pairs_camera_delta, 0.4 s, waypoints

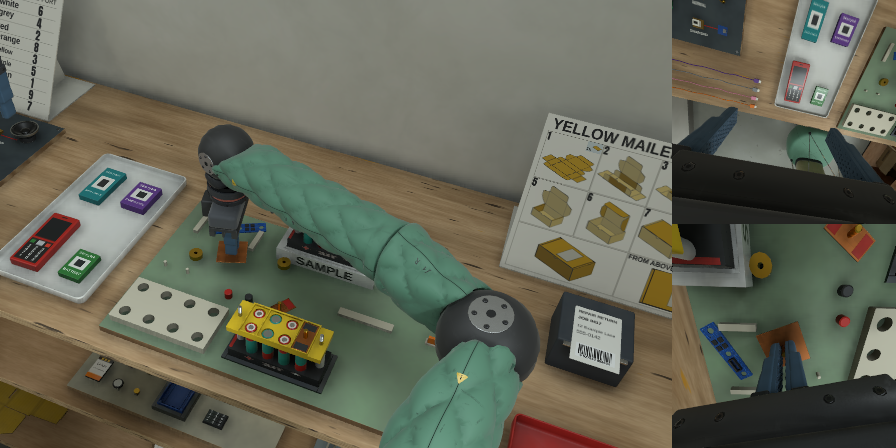R -186 38 1147, -7 72 69, -10 68 -72, 6. L -555 -191 981, -7 72 69, 94 27 -19, 110. Camera 1689, 7 -72 -69

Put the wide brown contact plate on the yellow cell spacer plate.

R: position x=+29 y=-15 z=-84 grip=-5 | L: position x=-1 y=+0 z=+0 rotation rx=+0.1 ry=+0.0 rz=+0.0
